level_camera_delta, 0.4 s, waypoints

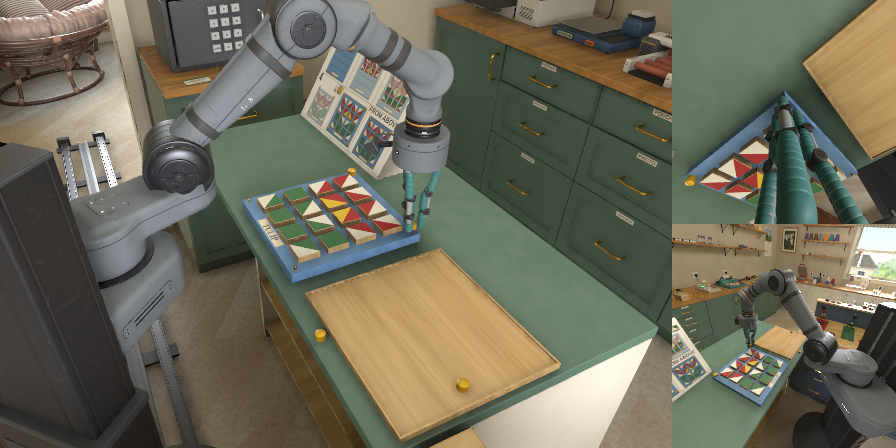R 151 622 873, 0 100 1, 48 1 -87, 17. Base. Camera 671, 0 58 81, 100 0 0

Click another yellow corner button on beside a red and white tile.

R500507500500500500492 B500500500
